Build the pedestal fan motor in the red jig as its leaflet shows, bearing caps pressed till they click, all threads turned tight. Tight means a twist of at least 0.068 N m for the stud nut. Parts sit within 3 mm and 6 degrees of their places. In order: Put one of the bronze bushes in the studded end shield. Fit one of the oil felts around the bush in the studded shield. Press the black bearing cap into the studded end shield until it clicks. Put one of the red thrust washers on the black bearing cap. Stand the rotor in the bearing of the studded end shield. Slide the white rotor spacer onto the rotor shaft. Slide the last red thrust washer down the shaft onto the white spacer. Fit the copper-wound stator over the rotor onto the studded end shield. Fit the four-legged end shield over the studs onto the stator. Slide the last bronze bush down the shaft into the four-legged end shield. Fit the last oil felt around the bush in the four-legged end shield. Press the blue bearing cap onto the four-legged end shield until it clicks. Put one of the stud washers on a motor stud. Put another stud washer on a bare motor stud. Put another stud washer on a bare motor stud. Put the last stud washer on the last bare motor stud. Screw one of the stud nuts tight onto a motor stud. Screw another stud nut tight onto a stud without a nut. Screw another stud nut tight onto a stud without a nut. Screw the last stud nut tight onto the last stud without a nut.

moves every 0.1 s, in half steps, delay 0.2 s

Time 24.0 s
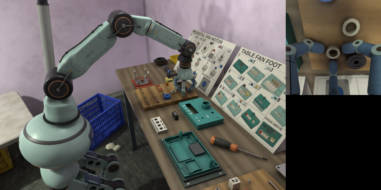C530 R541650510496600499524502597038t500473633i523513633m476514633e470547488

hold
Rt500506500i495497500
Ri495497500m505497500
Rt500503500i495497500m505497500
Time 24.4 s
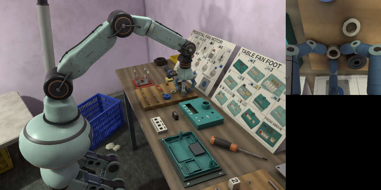C530 R541650510496600499524502597029t500478633i519511633m480511633e470547488

Rt500503500i495497500m505497500
Rt500499499i499500499m501500499
Rt500501498i496498497m504498497
Rt500502498i494497496m505497496
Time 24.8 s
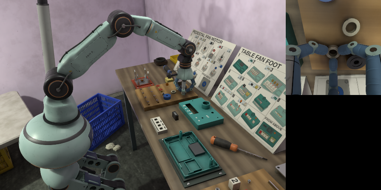C530 R541650510496600499524502597022t500480633i516509634m483509634e470547488

Rt500503498
Ri494497496m505497497
Rt500504498i493497496m506497497
hold
R500498500
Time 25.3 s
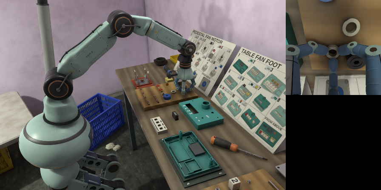C530 R541650510496600499524502597022t500480632i516509633m484509632e470547488

R500486500
R500470500
R496458502
R490454508
R474460526
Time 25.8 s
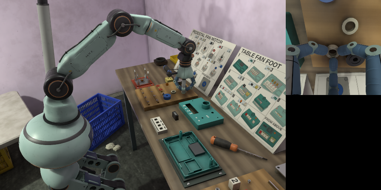C530 R541645510496600499524502597021t500480632i515508633m485509632e468544487

R456472541
R441476555t500505497i493496495m506496496
R431476565
R425478569
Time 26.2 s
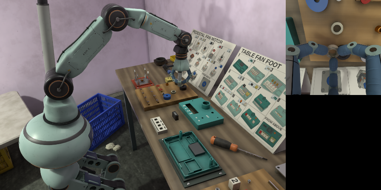C530 R535638515496600499524501597021t500480632i515509633m485509632e463539489

R425482569
R425484569
R425486569
R425488569
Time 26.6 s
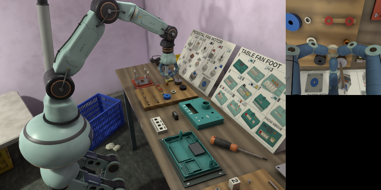C530 R519633530497600499524502597021t500480632i515508633m485509632e454531493

R425492569
R425494569500502500500
R425498569
R427504569
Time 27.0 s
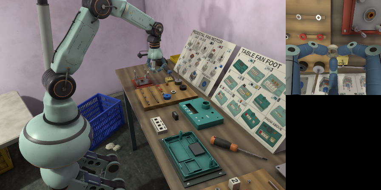C530 R503631546497600499524502597021t500480632i515508633m485509632e446527498

R435514561
R453528543
R474544524
R488560510
